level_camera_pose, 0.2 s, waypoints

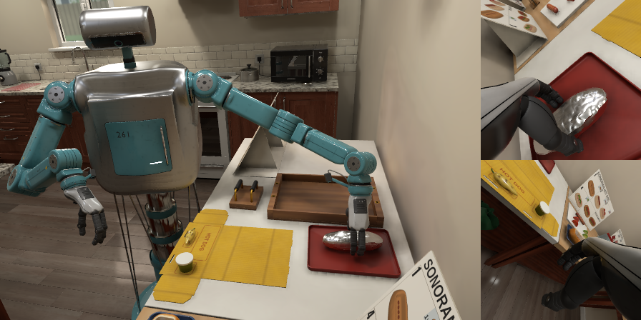R -457 553 775, -17 96 -24, 82 0 -57, 59, tips 15 10 124, 21 84 125, 4 84 125. L 283 633 798, 2 97 22, 11 -23 97, 74, tips 15 -2 124, 21 -91 126, 4 -91 126. Base. Camera 670, -3 41 91, 100 7 0
R386638444483596476582500443059t500500500i500500500m500500500 L571658449502597522511477597074t500500500i500500500m500500500 B500500500

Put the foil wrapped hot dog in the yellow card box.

R386638444483596476582500443060 L571659449502598522512478597065t500495500i500504500m500505500 B499500500
